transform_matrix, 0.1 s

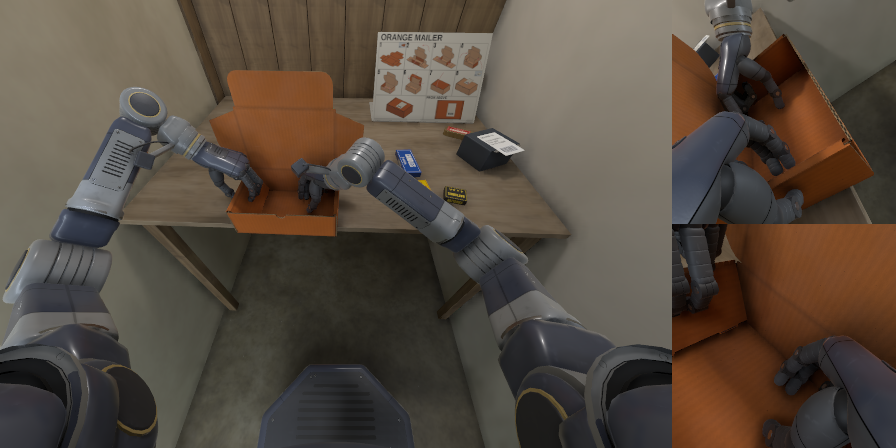R 541 79 19, -7 33 -94, 93 37 6, 34, tips 15 25 124, 23 75 125, 7 73 124, -10 40 66, -21 39 59. L 524 234 57, 0 -7 -100, -2 100 -7, 20, tips 17 -30 122, 23 -65 123, 6 -66 122, -10 -41 58, -21 -41 53. Base. Head 0 50. Camera 109 2 442, 64 0 -77, 0 -100 0
right matrix: -0.367 0.927 -0.074 0.541 0.870 0.370 0.327 0.079 0.330 0.056 -0.942 0.019; gripper: 0.034; thumb: 0.015 0.025 0.124; index: 0.023 0.075 0.125; middle: 0.007 0.073 0.124; ring: -0.010 0.040 0.066; little: -0.021 0.039 0.059
left matrix: -1.000 -0.015 -0.002 0.524 -0.015 0.997 -0.074 0.234 0.004 -0.074 -0.997 0.057; gripper: 0.020; thumb: 0.017 -0.030 0.122; index: 0.023 -0.065 0.123; middle: 0.006 -0.066 0.122; ring: -0.010 -0.041 0.058; little: -0.021 -0.041 0.053
base: 0.000 0.000 0.000
head: 0.001 0.870

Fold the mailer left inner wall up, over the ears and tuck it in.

right matrix: -0.254 0.962 -0.096 0.537 0.877 0.271 0.397 0.090 0.409 0.017 -0.913 0.026; gripper: 0.049; thumb: 0.014 0.013 0.125; index: 0.023 0.076 0.126; middle: 0.007 0.078 0.126
left matrix: -1.000 -0.011 -0.002 0.525 -0.011 1.000 -0.014 0.232 0.002 -0.014 -1.000 0.053; gripper: 0.000; thumb: 0.018 -0.056 0.112; index: 0.022 -0.051 0.120; middle: 0.005 -0.052 0.118; ring: -0.011 -0.042 0.056; little: -0.021 -0.042 0.051
base: 0.000 0.000 -0.001
